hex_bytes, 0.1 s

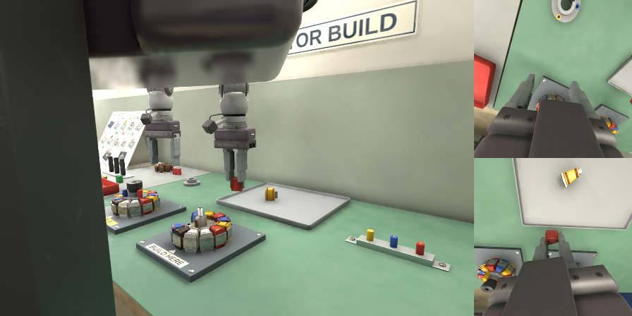R -7 166 697, 0 100 1, 88 0 -48, 23. L -225 149 844, 0 100 -1, 91 0 -41, 71. Base. Camera 259, 0 17 99, 100 2 0

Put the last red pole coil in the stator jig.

6BD82B7E77F97FF9A1D918008008008008008003E3800800800
